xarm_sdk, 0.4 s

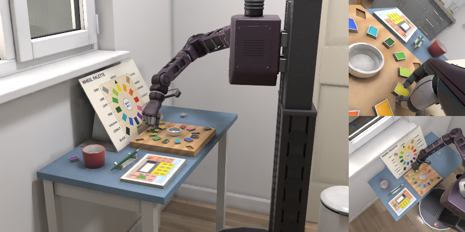R 417 -88 38, 0 1 -100, 22 98 1, 8, tips 13 25 104, 13 53 105, 6 38 53, -9 36 47, -18 35 43. Base. Camera 56 1474 623, 17 -93 -31, -98 -17 -1
arm.set_servo_cartesian([416.6, -87.6, 38.2, 179.6, -0.1, 167.5])
arm.set_gripper_position(84)
arm.move_thumb(13.2, 24.9, 104.3)
arm.move_index(13.2, 52.9, 105.0)
arm.move_middle(5.6, 38.1, 52.8)
arm.move_ring(-8.9, 35.8, 47.0)
arm.move_little(-18.4, 35.4, 42.9)
base.move(0.0, 0.0, 0.0)

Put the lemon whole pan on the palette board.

arm.set_servo_cartesian([416.8, -87.5, 37.9, 179.6, -0.1, 167.5])
arm.set_gripper_position(178)
arm.move_thumb(13.0, 18.0, 104.5)
arm.move_index(13.1, 60.1, 105.3)
arm.move_middle(5.6, 38.1, 53.8)
arm.move_ring(-8.9, 34.8, 48.0)
arm.move_little(-18.4, 34.4, 43.9)
base.move(-0.1, 0.1, 0.0)
